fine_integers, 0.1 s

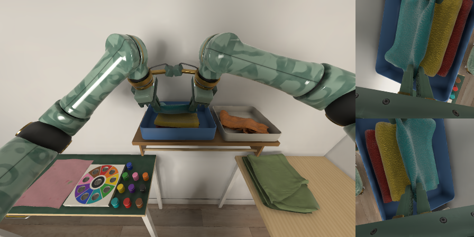R 524 -54 1270, 42 19 -89, 90 -1 43, 8. L 527 78 1267, 41 -19 -89, -91 0 -42, 7. Base. Head 0 34. Camera 126 0 1487, 82 0 -57, 0 -100 0
52357,-5356,127022,20093,20824,6635,818,52665,7798,126748,-20056,20980,-6505,749,0,0,0,9,6011

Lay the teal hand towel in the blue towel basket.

51781,-5358,126394,20485,21116,6168,450,52089,7796,126220,-20447,21273,-6040,476,13,18,6,5,6016
